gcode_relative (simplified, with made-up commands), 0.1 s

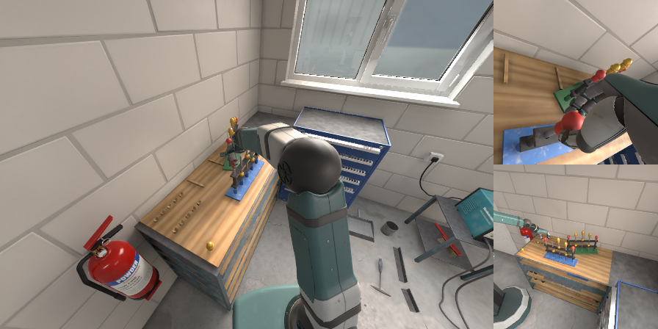R 652 195 257, 2 -1 -100, 95 30 1, 22, tips 15 27 124, 24 63 125, 6 64 125. Base. Head -3 41. Camera 25 168 781, 76 -4 -65, -6 -100 0

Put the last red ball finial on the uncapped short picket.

G91 G1 X-0.1 Y0.0 Z-3.9 A-0.1 B-0.3 C0.2 S7.1
